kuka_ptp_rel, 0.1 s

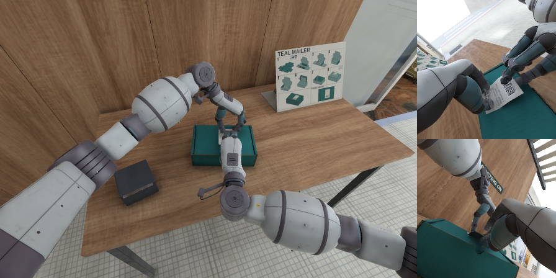R joints 57 38 -78 118 -54 -79 93, 667 -52 915, 85 -4 -52, 52 -4 85, 9, tips 21 37 153, 23 80 155, 9 54 93. L joints 77 18 -52 76 80 -79 -45, 751 -60 900, -8 -1 -100, -1 100 -1, 28, tips 22 -33 153, 30 -82 155, 6 -81 154. Torso joints 487. Base. Head 2 48. Camera 187 4 1451, 68 3 -74, 4 -100 0

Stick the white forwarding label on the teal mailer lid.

R: PTP_REL {A1 -0.20, A2 0.06, A3 -0.06, A4 0.14, A5 -0.23, A6 -0.11, A7 0.02}
R: GRIP(9.5)
L: PTP_REL {A1 0.00, A2 0.01, A3 0.00, A4 0.05, A5 -0.01, A6 0.00, A7 0.03}
L: GRIP(37.3)
